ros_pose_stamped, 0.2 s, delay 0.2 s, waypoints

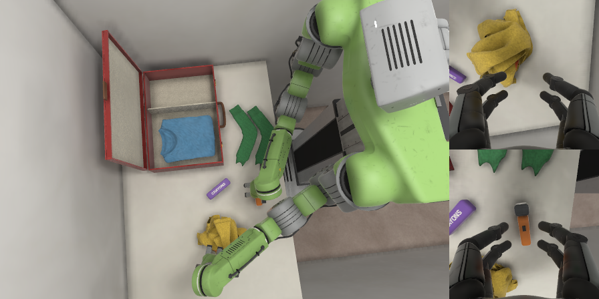R 261 172 78, 0 0 -100, -100 8 0, 48, tips 18 -33 146, 18 31 146, -18 31 146, -18 -31 146. L 474 412 157, 0 -1 -100, 28 96 -1, 60, tips 18 39 146, 18 -37 146, -18 -37 146, -18 37 146. Base. Camera 401 219 1257, -2 -19 -98, -99 12 -1
right_pose: {position: {x: 0.2612, y: 0.1725, z: 0.0776}, orientation: {x: 0.677, y: -0.736, z: 0.000, w: 0.001}}
right_gripper: {position: 0.0483}
right_thumb: {thumb_x: 0.0184, thumb_y: -0.0328, thumb_z: 0.1458}
right_index: {index_x: 0.0184, index_y: 0.0314, index_z: 0.1459}
right_middle: {middle_x: -0.0184, middle_y: 0.0314, middle_z: 0.1459}
right_ring: {ring_x: -0.0184, ring_y: -0.0314, ring_z: 0.1459}
left_pose: {position: {x: 0.4741, y: 0.4118, z: 0.1572}, orientation: {x: 0.141, y: 0.990, z: -0.003, w: 0.001}}
left_gripper: {position: 0.0598}
left_thumb: {thumb_x: 0.0184, thumb_y: 0.0386, thumb_z: 0.1462}
left_index: {index_x: 0.0184, index_y: -0.0372, index_z: 0.1461}
left_middle: {middle_x: -0.0184, middle_y: -0.0372, middle_z: 0.1461}
left_ring: {ring_x: -0.0184, ring_y: 0.0372, ring_z: 0.1461}
base: {forward: 0.0000, left: 0.0000, turn_left: 0.000}

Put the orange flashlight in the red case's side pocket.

right_pose: {position: {x: 0.2568, y: 0.1871, z: 0.0616}, orientation: {x: 0.706, y: -0.709, z: -0.002, w: -0.001}}
right_gripper: {position: 0.0510}
right_thumb: {thumb_x: 0.0184, thumb_y: -0.0329, thumb_z: 0.1468}
right_index: {index_x: 0.0184, index_y: 0.0341, index_z: 0.1471}
right_middle: {middle_x: -0.0184, middle_y: 0.0331, middle_z: 0.1470}
right_ring: {ring_x: -0.0184, ring_y: -0.0341, ring_z: 0.1471}
left_pose: {position: {x: 0.4692, y: 0.4386, z: 0.1592}, orientation: {x: 0.009, y: 1.000, z: -0.002, w: 0.000}}
left_gripper: {position: 0.0588}
left_thumb: {thumb_x: 0.0184, thumb_y: 0.0376, thumb_z: 0.1462}
left_index: {index_x: 0.0184, index_y: -0.0372, index_z: 0.1471}
left_middle: {middle_x: -0.0184, middle_y: -0.0372, middle_z: 0.1471}
left_ring: {ring_x: -0.0184, ring_y: 0.0373, ring_z: 0.1471}
base: {forward: 0.0007, left: -0.0002, turn_left: 0.000}
